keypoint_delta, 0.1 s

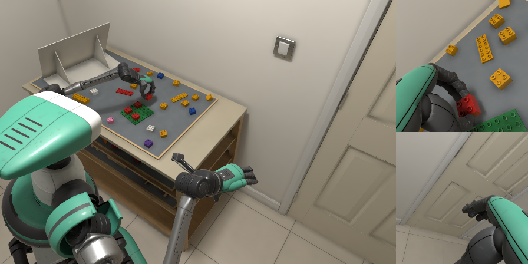R 113 741 482, 22 96 16, 78 -27 56, 96, tips 15 -12 123, 21 106 124, 4 106 125, -13 107 122, -28 104 102. L -240 982 1188, 0 100 2, -62 1 -78, 26, tips 15 -26 124, 23 -67 125, 6 -67 125, -10 -43 56, -22 -42 51. Base. Camera 1071, 1 73 69, 100 -2 0

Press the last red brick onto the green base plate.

L492505464508500509493501484t502475492i498513496m499512496r500500500l500500500 B500500500
